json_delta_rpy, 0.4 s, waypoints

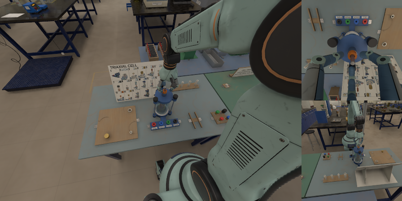R 417 48 277, 0 0 -100, 50 87 0, 46, tips 0 -31 147, 27 16 146, -26 16 146. Base. Camera 41 198 718, 56 -9 -82, -16 -99 0

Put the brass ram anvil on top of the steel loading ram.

{"arm": {"position": {"x": -13.5, "y": 39.1, "z": 24.2}, "rotation": {"roll": 0.0, "pitch": 0.1, "yaw": 0.0}, "thumb": {"thumb_x": 0.0, "thumb_y": -0.7, "thumb_z": -0.1}, "index": {"index_x": 0.6, "index_y": 0.3, "index_z": -0.1}, "middle": {"middle_x": 0.0, "middle_y": -0.1, "middle_z": -0.1}}}
